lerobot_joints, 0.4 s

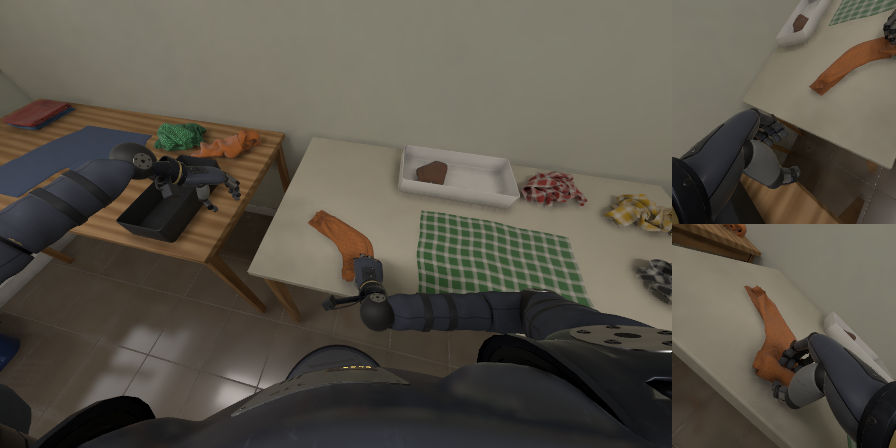R joints 22 39 -82 123 -24 -88 91, 373 -115 821, 23 -3 -97, 96 -13 23, 28, tips 16 29 123, 21 70 124, 4 73 124, -13 71 122, -28 73 109. L joints 67 55 -74 87 95 -53 -30, 586 249 975, 0 0 -100, -59 81 0, 50, tips 15 -14 125, 21 -79 125, 4 -79 125, -13 -80 122, -27 -82 109. Torso joints 768. Base. Head -8 55. Camera 122 -10 1468, 57 -8 -82, -14 -99 0
{"right_j1.pos": 21.6, "right_j2.pos": 38.5, "right_j3.pos": -82.0, "right_j4.pos": 123.0, "right_j5.pos": -24.1, "right_j6.pos": -87.9, "right_j7.pos": 91.5, "right_grip.pos": 29, "right_thumb_x.pos": 15.7, "right_thumb_y.pos": 28.5, "right_thumb_z.pos": 122.7, "right_index_x.pos": 20.9, "right_index_y.pos": 69.9, "right_index_z.pos": 124.3, "right_middle_x.pos": 4.1, "right_middle_y.pos": 72.8, "right_middle_z.pos": 124.3, "right_ring_x.pos": -12.9, "right_ring_y.pos": 71.2, "right_ring_z.pos": 121.8, "right_little_x.pos": -27.7, "right_little_y.pos": 73.2, "right_little_z.pos": 109.4, "left_j1.pos": 67.2, "left_j2.pos": 54.9, "left_j3.pos": -73.9, "left_j4.pos": 86.9, "left_j5.pos": 95.1, "left_j6.pos": -53.3, "left_j7.pos": -29.9, "left_grip.pos": 52, "left_thumb_x.pos": 15.2, "left_thumb_y.pos": -14.4, "left_thumb_z.pos": 124.6, "left_index_x.pos": 21.1, "left_index_y.pos": -79.4, "left_index_z.pos": 125.2, "left_middle_x.pos": 4.4, "left_middle_y.pos": -79.4, "left_middle_z.pos": 125.3, "left_ring_x.pos": -12.8, "left_ring_y.pos": -79.6, "left_ring_z.pos": 121.8, "left_little_x.pos": -27.0, "left_little_y.pos": -82.2, "left_little_z.pos": 109.1, "t1.pos": 767.7, "forward.pos": 0.0, "left.pos": 0.0, "turn_left.pos": 0.0, "pan.pos": -7.9, "tilt.pos": 55.0}

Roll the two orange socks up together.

{"right_j1.pos": 22.2, "right_j2.pos": 38.5, "right_j3.pos": -83.0, "right_j4.pos": 122.5, "right_j5.pos": -25.3, "right_j6.pos": -87.8, "right_j7.pos": 92.5, "right_grip.pos": 0, "right_thumb_x.pos": 18.5, "right_thumb_y.pos": 57.9, "right_thumb_z.pos": 112.0, "right_index_x.pos": 19.9, "right_index_y.pos": 52.2, "right_index_z.pos": 120.6, "right_middle_x.pos": 4.1, "right_middle_y.pos": 61.2, "right_middle_z.pos": 122.7, "right_ring_x.pos": -12.9, "right_ring_y.pos": 65.3, "right_ring_z.pos": 121.8, "right_little_x.pos": -27.8, "right_little_y.pos": 67.1, "right_little_z.pos": 109.4, "left_j1.pos": 67.3, "left_j2.pos": 54.9, "left_j3.pos": -73.9, "left_j4.pos": 86.9, "left_j5.pos": 95.1, "left_j6.pos": -53.4, "left_j7.pos": -29.8, "left_grip.pos": 52, "left_thumb_x.pos": 15.2, "left_thumb_y.pos": -14.3, "left_thumb_z.pos": 124.6, "left_index_x.pos": 21.3, "left_index_y.pos": -79.7, "left_index_z.pos": 125.2, "left_middle_x.pos": 4.5, "left_middle_y.pos": -79.5, "left_middle_z.pos": 125.3, "left_ring_x.pos": -12.7, "left_ring_y.pos": -79.8, "left_ring_z.pos": 121.8, "left_little_x.pos": -27.0, "left_little_y.pos": -82.3, "left_little_z.pos": 109.1, "t1.pos": 766.8, "forward.pos": 0.0, "left.pos": 0.0, "turn_left.pos": 0.0, "pan.pos": -7.9, "tilt.pos": 55.0}
